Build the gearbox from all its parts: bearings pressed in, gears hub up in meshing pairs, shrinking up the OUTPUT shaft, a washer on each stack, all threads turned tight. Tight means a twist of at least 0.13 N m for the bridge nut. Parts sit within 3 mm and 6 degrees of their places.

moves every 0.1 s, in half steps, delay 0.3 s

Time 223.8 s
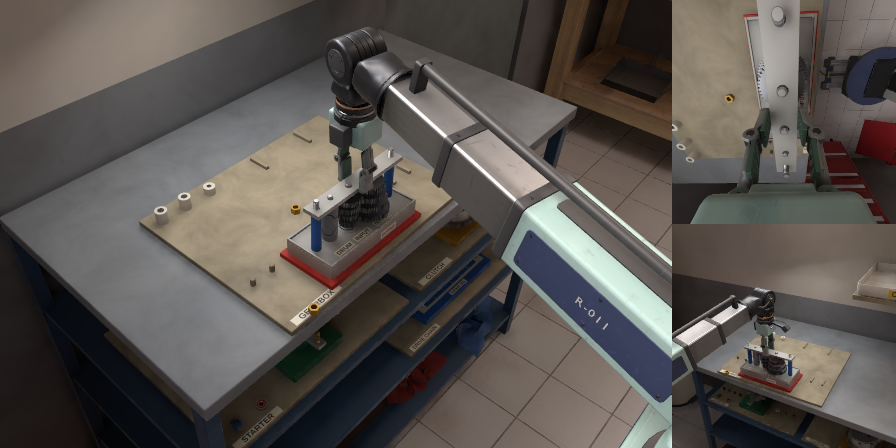C542 R508668467502600503574500433033e521616446

R502504501
hold
R503504499
hold
R498502499
R498504499
R497504501
hold
R500502504
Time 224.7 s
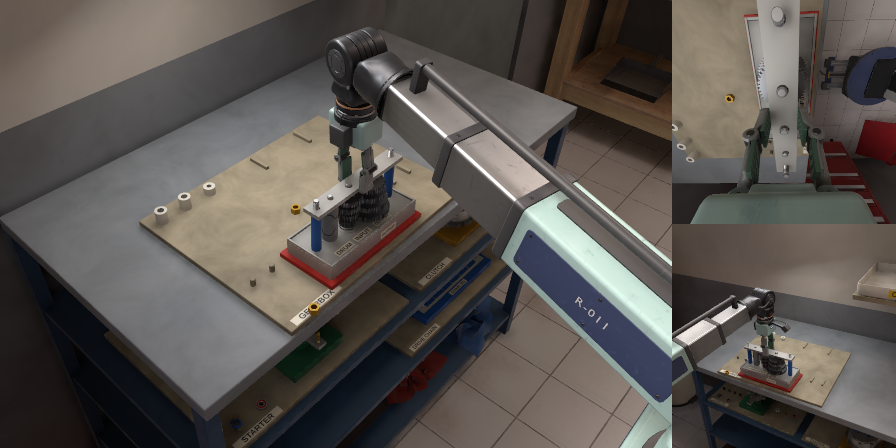C542 R508668467502600503574500433033e521616445

R500504504
hold
R500504504
R502504505
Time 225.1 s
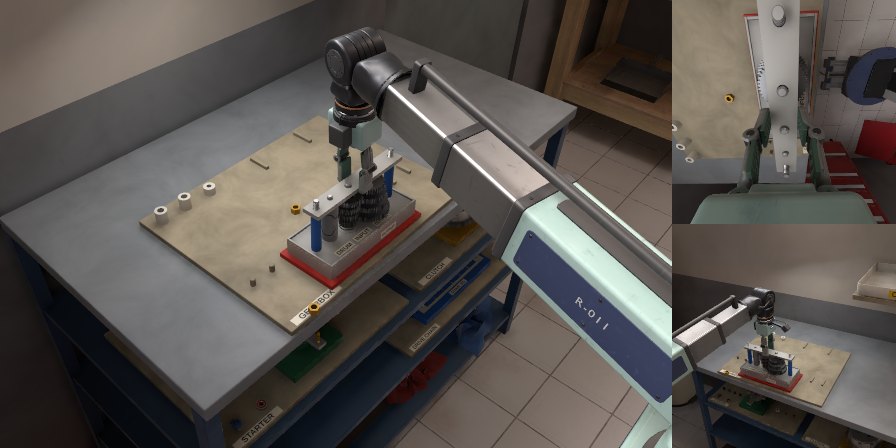C542 R508668467503600503574500433033e521616446

R504504505
hold
R505502503
R506504501
R507504499
R509502500
R507504499
R505504498
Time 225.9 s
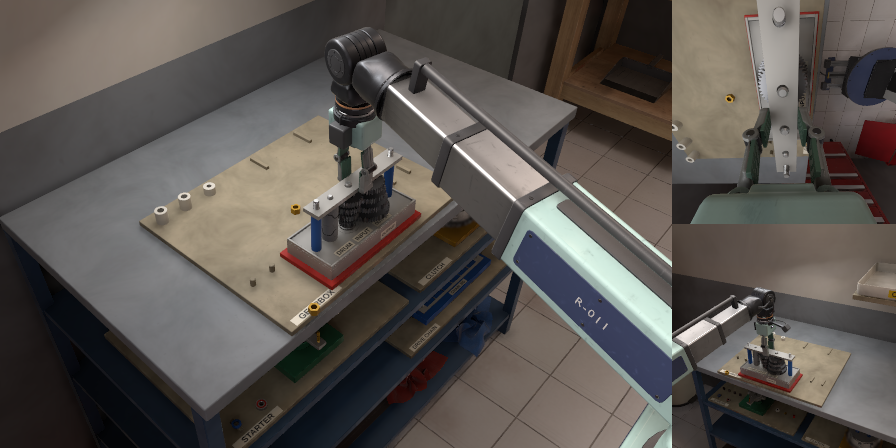C542 R508668468503600503575500433033e521616446

hold
R504502497
R502504496
R499504497501502498500
hold
R498504499
R497504501
R497502501501500498500
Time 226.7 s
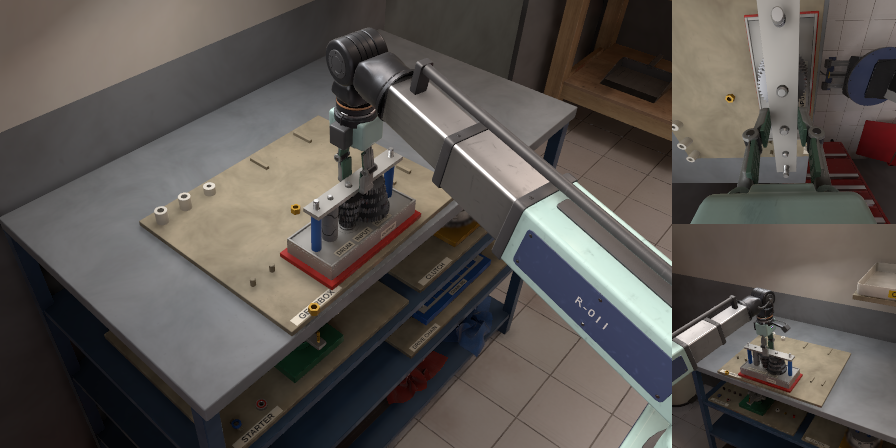C542 R508668467502600504574501433033e521616445

R498504499
R496504498
hold
R496504500
R495504502
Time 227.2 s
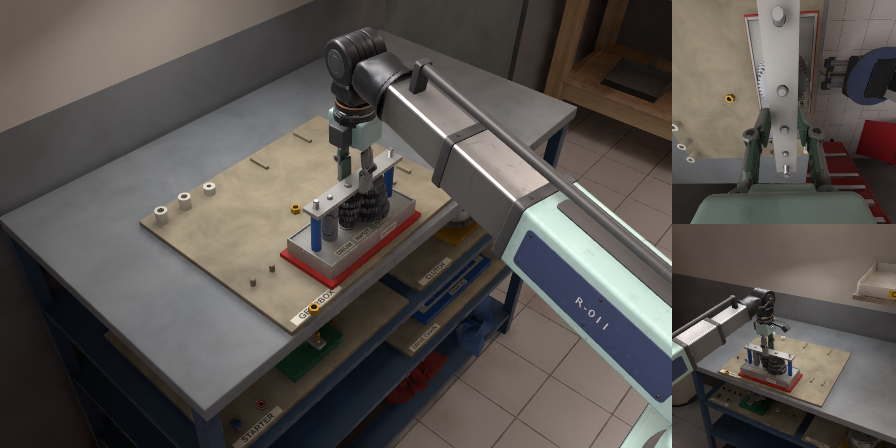C542 R508668467502600503574501433033e521616445

R492504502
R494504503
R493504505
hold
R492504507
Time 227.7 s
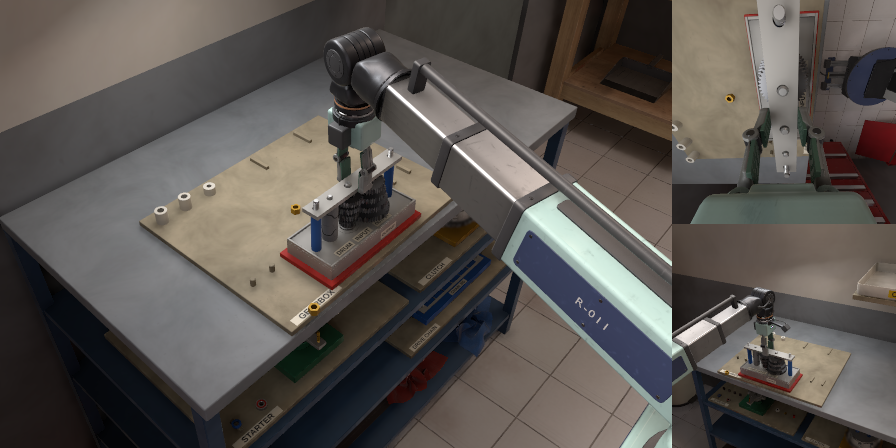C542 R508668467503600503574500433033e520616446

R499500502500500500500
hold
hold
hold
hold
